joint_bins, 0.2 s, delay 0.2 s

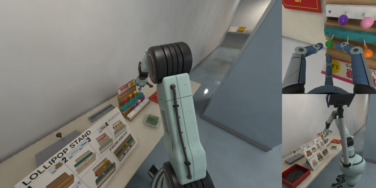R joints 37 20 94 12 32 -110, 491 -358 192, 37 -25 -89, 42 90 -7, 37, tips 0 -27 147, 23 14 147, -23 13 146. Torso joints 232. Base. Camera 31 146 670, 52 -58 -63, -75 -67 0

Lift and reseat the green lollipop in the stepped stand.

127 133 126 128 125 128 67 128 128 128 128 128 128 128 128 128 128 128 128 128
